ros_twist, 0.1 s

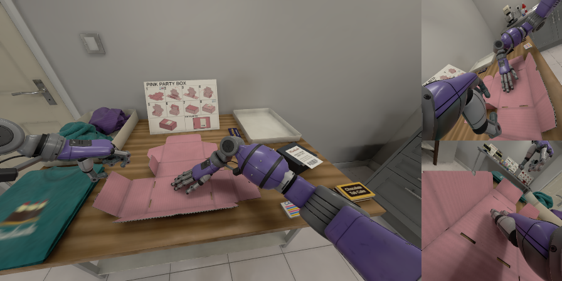R 538 -25 -22, 2 3 -100, -1 100 3, 35, tips 55 104 74, 27 147 92, 5 160 93, -17 148 93. L 510 230 142, 9 -15 -98, -48 86 -18, 22, tips 16 -21 107, 17 -72 108, 6 -43 75, -10 -40 66. Base. Camera 190 -13 463, 80 -11 -59, -13 -99 0

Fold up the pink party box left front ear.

right_twist: {linear: {x: 0.000, y: 0.000, z: 0.000}, angular: {x: 0.00, y: 0.00, z: 0.00}}
right_gripper: {position: 0.020}
right_thumb: {thumb_x: 0.000, thumb_y: 0.000, thumb_z: 0.000}
right_index: {index_x: 0.000, index_y: 0.000, index_z: 0.000}
right_middle: {middle_x: 0.002, middle_y: -0.012, middle_z: 0.011}
right_ring: {ring_x: 0.001, ring_y: -0.005, ring_z: 0.009}
left_twist: {linear: {x: 0.000, y: 0.000, z: 0.000}, angular: {x: 0.00, y: 0.00, z: 0.00}}
left_gripper: {position: 0.022}
left_thumb: {thumb_x: 0.000, thumb_y: 0.000, thumb_z: 0.000}
left_index: {index_x: 0.000, index_y: 0.000, index_z: 0.000}
left_middle: {middle_x: 0.000, middle_y: 0.000, middle_z: 0.000}
left_ring: {ring_x: 0.000, ring_y: 0.000, ring_z: 0.000}
cmd_vel: {linear: {x: 0.000, y: 0.000}, angular: {z: 0.00}}
